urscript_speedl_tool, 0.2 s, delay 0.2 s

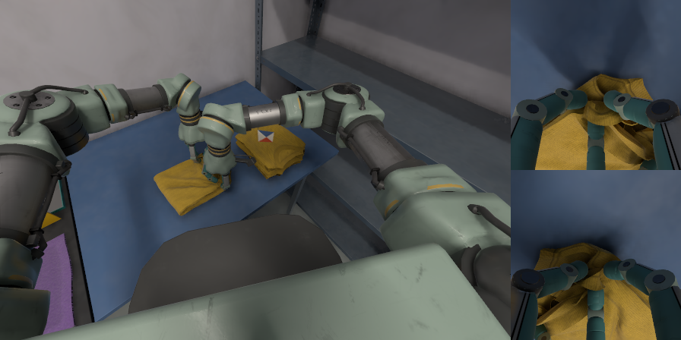R -112 522 327, -12 99 -3, -55 -9 -83, 20, tips 0 -18 146, 15 9 146, -16 9 146. L -201 523 433, -5 99 -10, 89 9 44, 20, tips 0 18 147, 16 -9 147, -15 -9 146. Base. Head -12 54. Camera 551, 0 82 58, 100 0 0

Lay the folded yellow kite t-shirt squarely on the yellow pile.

speedl(in_tool([0.003, -0.007, -0.001, 0.00, 0.00, 0.00]), a=5) # right
rq_move(195) # right
set_thumb([0.000, -0.009, -0.004]) # right
set_index([0.008, 0.004, -0.004]) # right
set_middle([-0.013, 0.005, -0.001]) # right
speedl(in_tool([0.004, 0.011, 0.002, 0.00, 0.00, 0.00]), a=5) # left
rq_move(195) # left
set_thumb([0.000, 0.017, -0.003]) # left
set_index([0.014, -0.005, 0.001]) # left
set_middle([-0.010, -0.006, -0.004]) # left
set_base([0.000, 0.000, 0.00])
set_head([0.00, 0.00])
